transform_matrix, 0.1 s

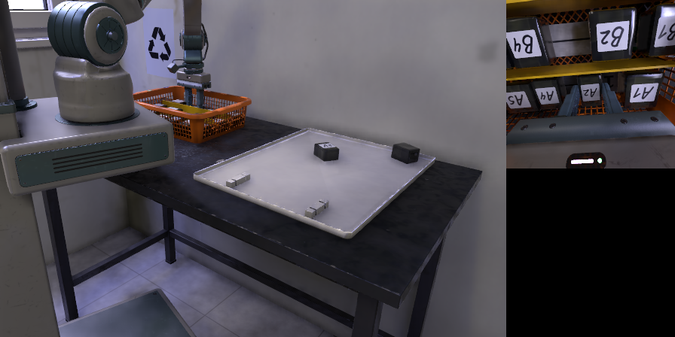R 468 359 37, 1 0 -100, -34 94 0, 36. Base. Camera -158 -853 379, 54 75 -38, 82 -58 3
matrix: -0.939 -0.344 0.007 0.468 -0.344 0.939 0.001 0.359 -0.007 -0.001 -1.000 0.037; gripper: 0.036
base: 0.000 0.000 0.000

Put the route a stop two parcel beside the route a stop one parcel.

matrix: -0.939 -0.344 0.008 0.461 -0.344 0.939 0.002 0.381 -0.008 0.000 -1.000 0.037; gripper: 0.032
